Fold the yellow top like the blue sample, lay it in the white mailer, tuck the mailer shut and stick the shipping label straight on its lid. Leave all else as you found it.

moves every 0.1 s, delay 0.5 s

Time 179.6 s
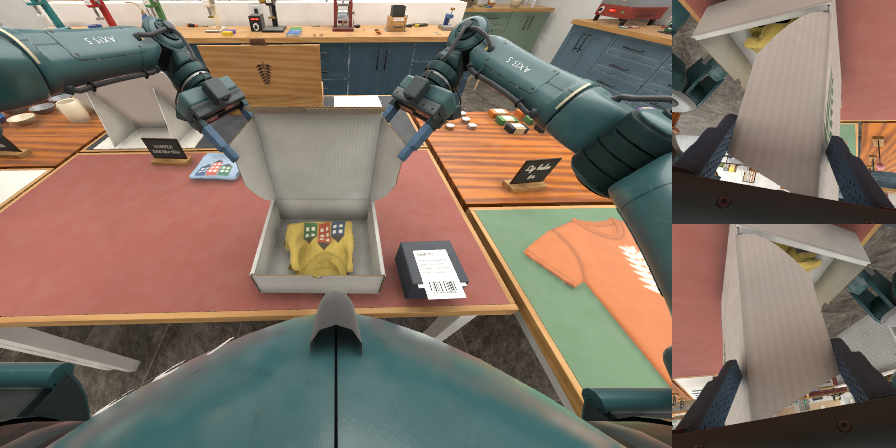C549 R524563354438571465550500413084e588537305 L456563354562571467547500588083e403517300 E500549

R493502497499508500500 L506500498500492499505
R494502498499504500505 L505499499500496499500
L504499499499500499505
R496502498499498500505
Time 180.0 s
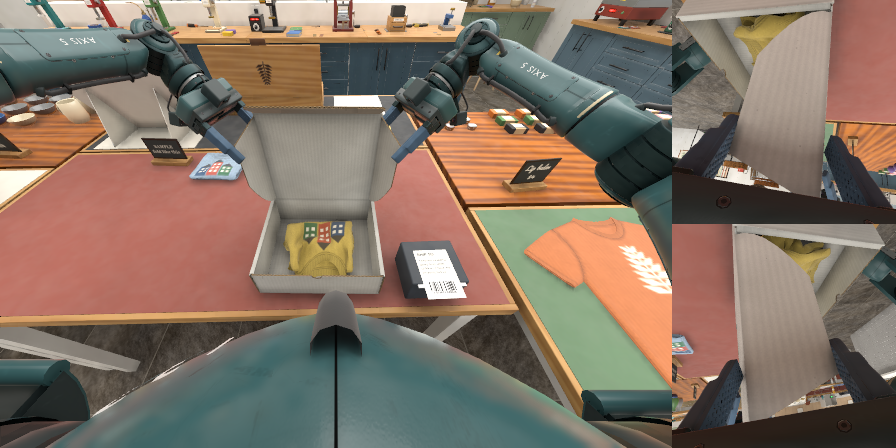C549 R522563353433571476534500406081e595538301 L457563354567571478532500595081e397516295 E500549

hold
R496502498499499500500 L503500499500501499500
R495502497499501500500 L505499499500499499500
R493503496499503499500 L507499499500496499500
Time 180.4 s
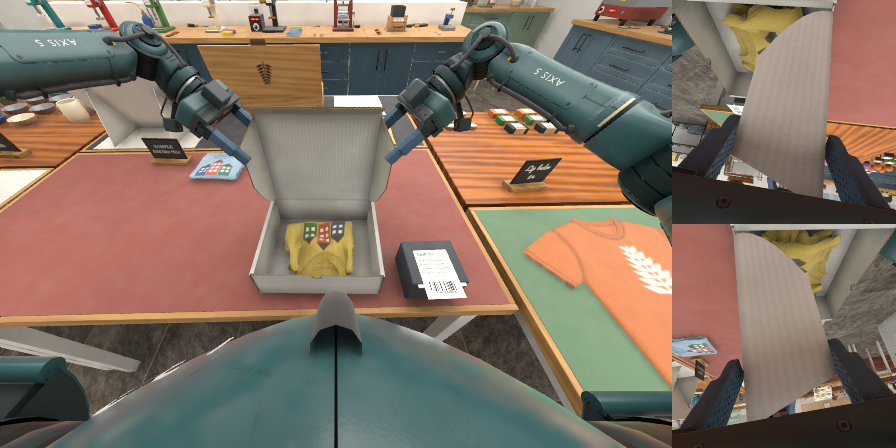C549 R521563353431571484524501403079e598538299 L459563354569571485521500598079e394515292 E500549

R492503496499505499500 L507499499500494499500e497494495
R492503496498506500500 L507499498500493499505
R493503496498507500505 L507499499500493500500
R493503497499507500500e506497496 L506499499500493500505
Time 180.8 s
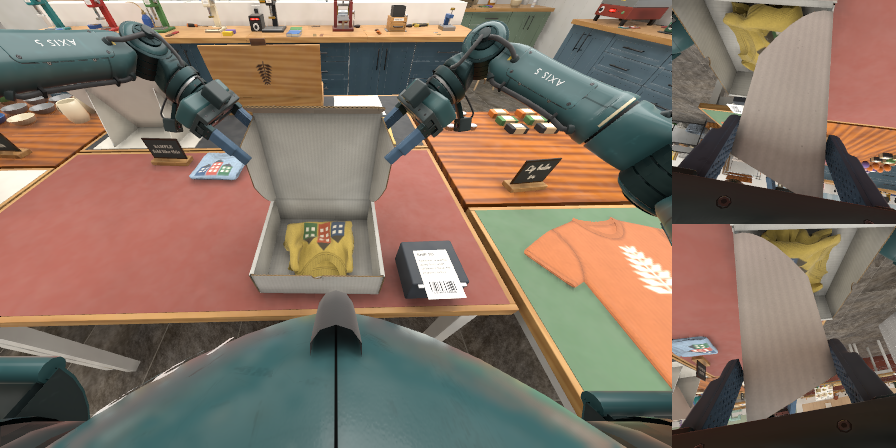C549 R521563353431571484522500403079e599538299 L459563354569571486520500598078e394515292 E500549

R493503497499506500505 L506499499500493499500
R494503498499505500500 L505499499500494499505
R495503498499504500505 L504499500500496500500
R496503498498503500500 L504499500500497500500
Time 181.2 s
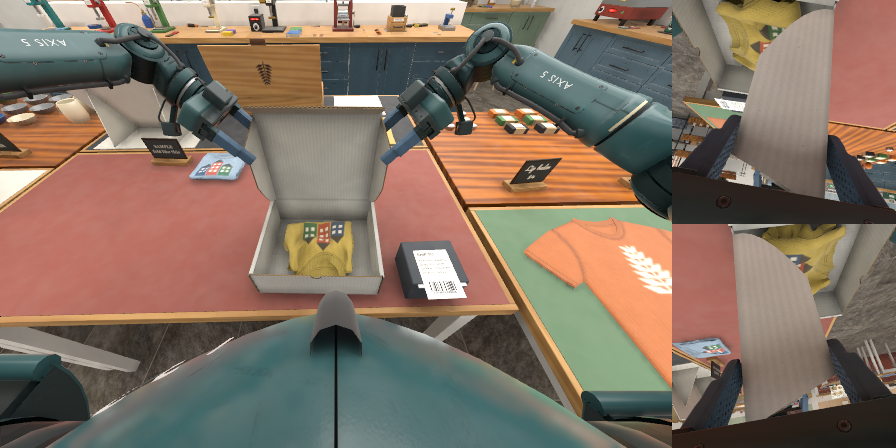C549 R519563353430571492512500401078e602538296 L460563353571571494508500600076e391512289 E500549

R496503498
hold
hold
hold
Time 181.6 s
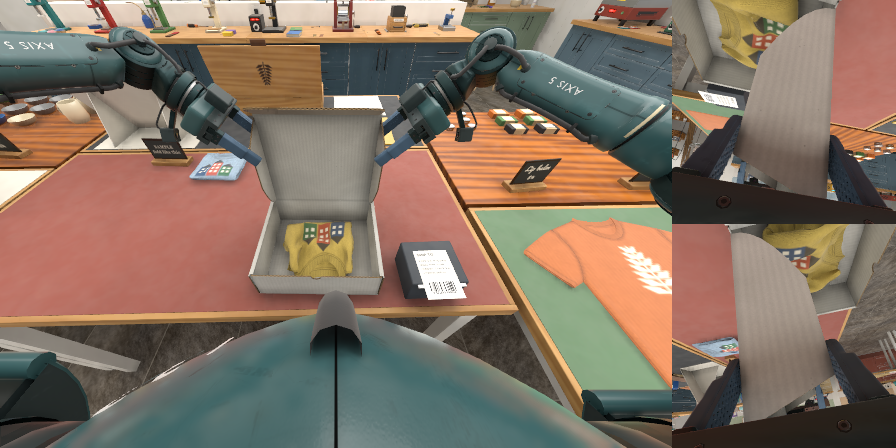C549 R518563353429571500500501400076e604537295 L461563353571571502498500600075e389511286 E500549

hold
R497504495500499500500 L503500498501500500500
R497505492502500500500 L503500495503499500500e493503494
R497507489504500500500 L502502491506499500500e489505490
R497508487505499499500 L502503489507500500500e487505487
R498509485506499500500 L501504487508501500500
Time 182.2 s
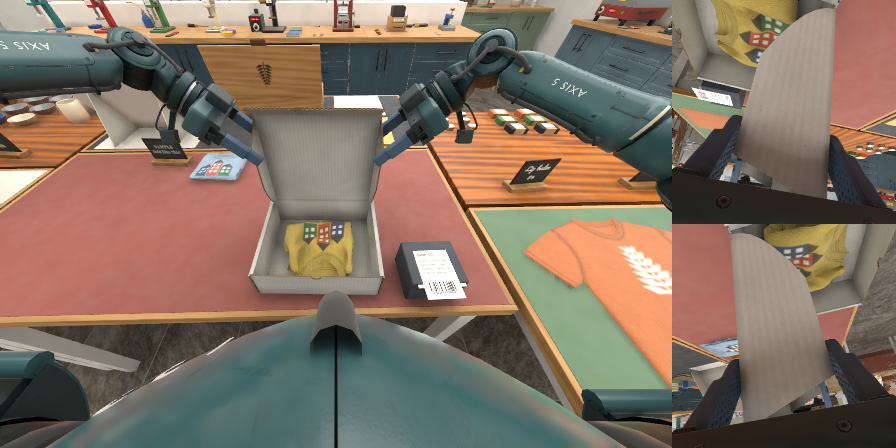C549 R518563353429571502498501400075e605537294 L462563353571571504495500600075e389511286 E500549

R498510483508499500500 L502504486509501501500
R498511483508499500500 L502506485510501501500e486507484
R499512484508499500500 L502506485510500500500e485512484
R499512484508499499500 L501507486510501500500
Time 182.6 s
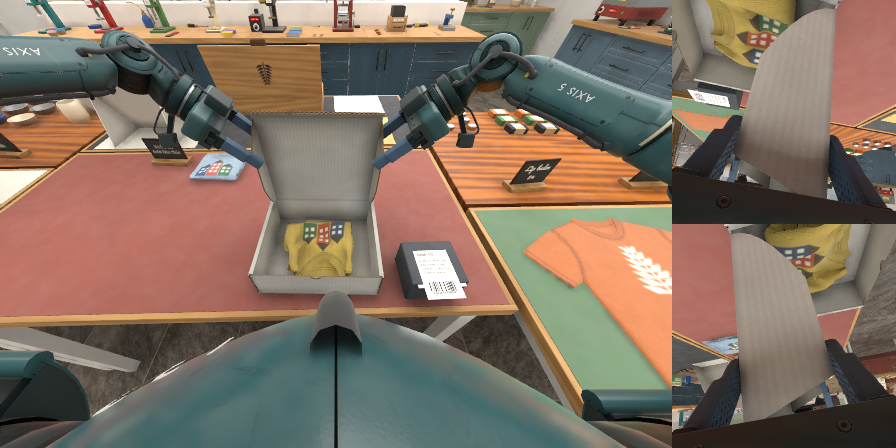C549 R518563350429570508497508400075e609537291 L462564351571570510493493600075e384513282 E500549

R499513484508499499500 L501508486510501500500
R499514485508499500500 L501509487510501500500
R500514485507499500500 L501509487510500501500e490513486
R500514486507500499500 L501510488509500501500e490517487
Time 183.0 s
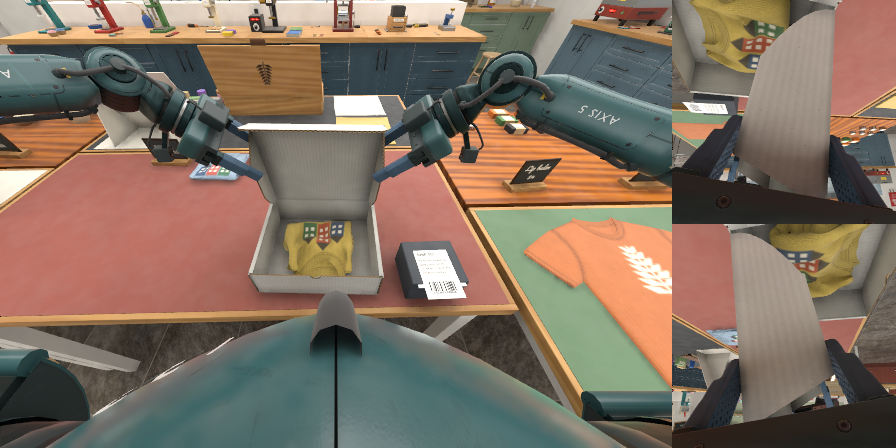C549 R518565344429568518497522403075e615539285 L462566345570568520494478597075e378516275 E500549

R500515486507500499500 L501511488509500501500e491518488
R501516487507500500500 L501512488510500500500e492515487
R501515488506500500500 L501511489509501500500e493513488
R501511492503500499500 L501507494505501501500e497508494
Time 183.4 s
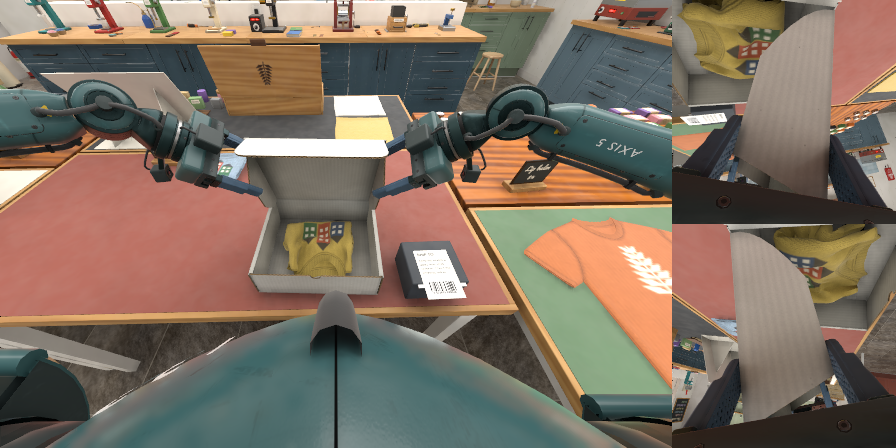C549 R518569338429564528497538407075e619540279 L462569339571564530494463593075e373520268 E500549

L501503498
L502501500499500500500
hold
hold
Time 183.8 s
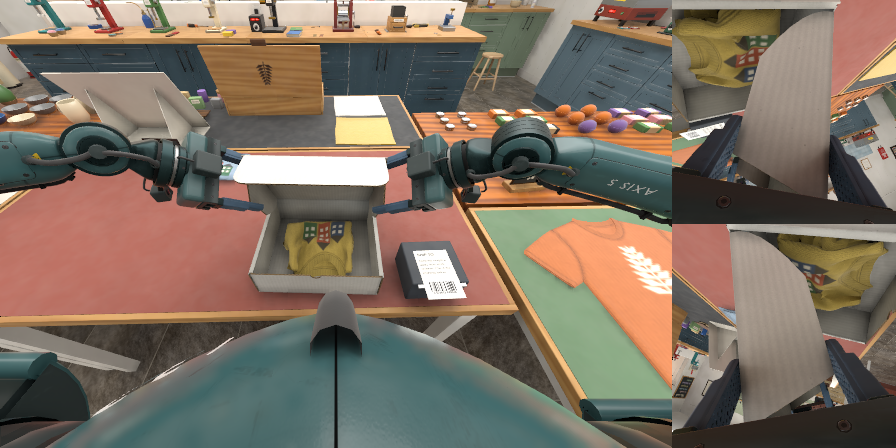C549 R517573332428558538497552415075e623542273 L462573333570559540494449586075e369527262 E500549

Le499506501
Le499512501
Le498515500
Le499516501
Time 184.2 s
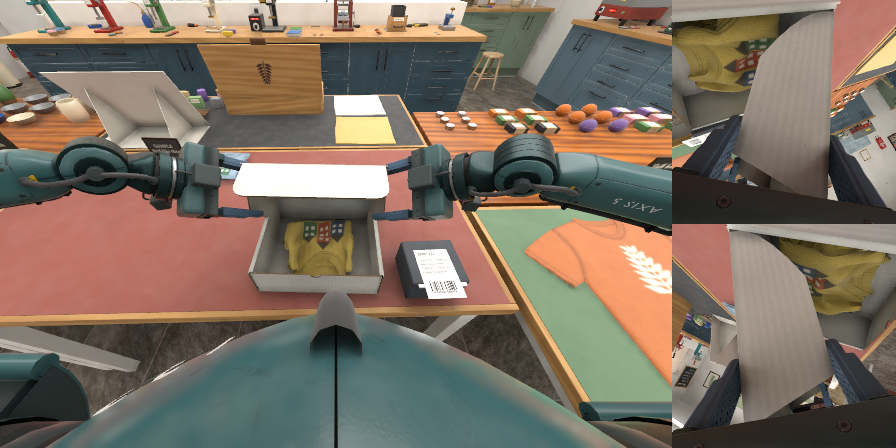C549 R518573331428557540498555416075e623542272 L462574332570558542494446584075e369527261 E500549

Le499514501
Le499512501
Re498500502 Le500512500
Le501512500
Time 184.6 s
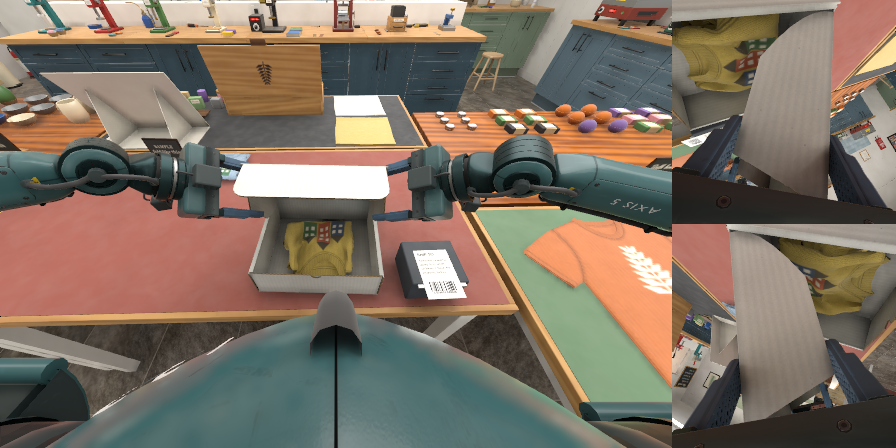C549 R518573331428557540498555417075e623542272 L462574332570558542494446584075e368532261 E500549

Le501514500
L501501500499500499500e501513500
Le501512500
Le502514501
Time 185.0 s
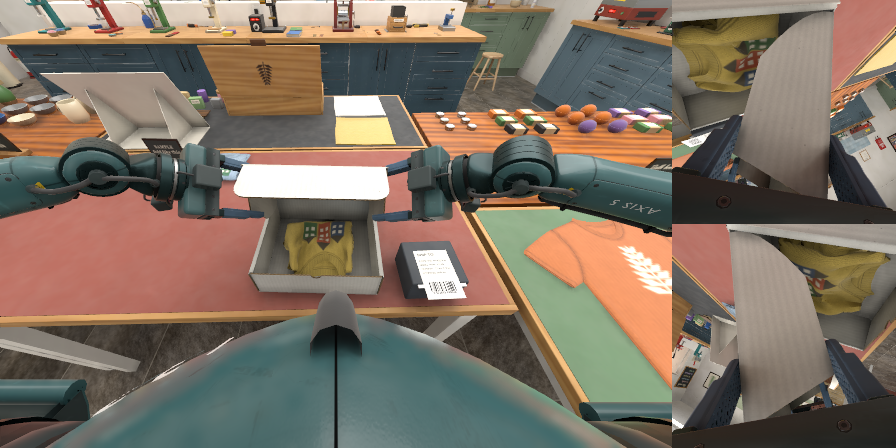C549 R518574331428558540498555416075e623542272 L462574332570558542495446584075e368538260 E500549

Le502515501
Le502514501
Le503516501
Le503519500
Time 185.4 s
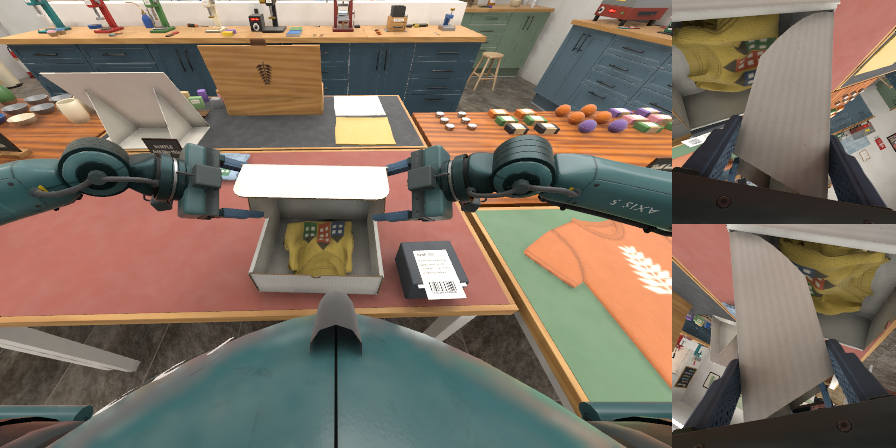C549 R517574331428558540498555416075e623542272 L462574332570558542494446584075e368543260 E500549

Le504518501
Le504519501
L500501501e505522500
L500501501498500499500e507523501
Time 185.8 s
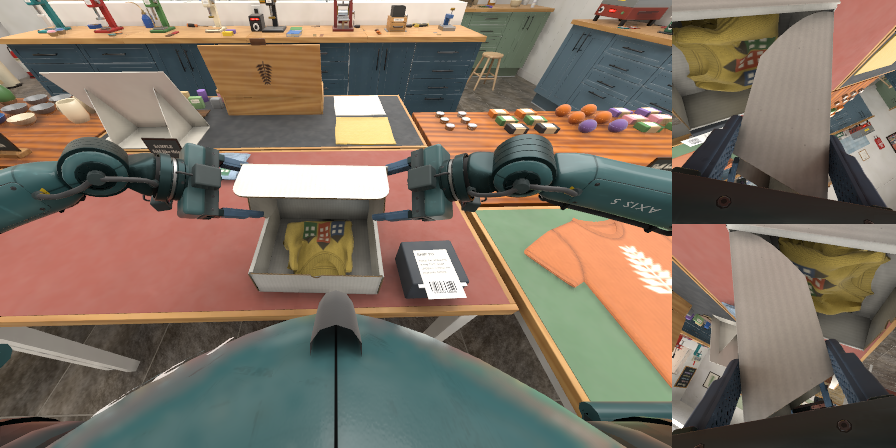C549 R517574331428557540498555416075e623542272 L462574332570558542495446584075e368549259 E500549

Le508525501
L500501500e510527501
Le513530502
R502507498 L500503499500499500500e513528499
